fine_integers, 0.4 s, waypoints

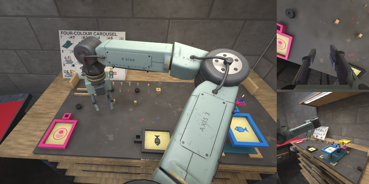R 611 177 122, -1 0 -100, 42 -91 0, 43. Base. Camera 239 5 553, 73 5 -68, 7 -100 0
61129,17734,12155,30640,6779,-98,4274,0,0,0

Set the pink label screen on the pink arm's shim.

61074,33024,9598,31318,1631,-3,4275,2,9,2
